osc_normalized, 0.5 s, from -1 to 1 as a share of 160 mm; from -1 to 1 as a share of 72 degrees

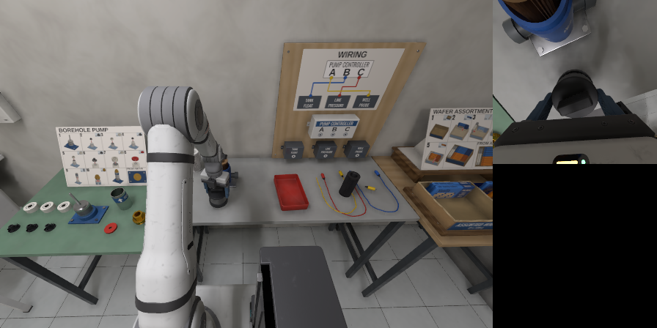R 40 -509 77, 0 0 -100, -95 30 0, 83. Base. Head -91 41. Camera -78 65 749, -2 -75 -66, -100 2 0

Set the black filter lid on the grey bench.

[-0.001, -0.002, -0.098, 0.000, 0.000, 0.000, -0.79, 0.000, 0.000, 0.000, 0.000, 0.000]
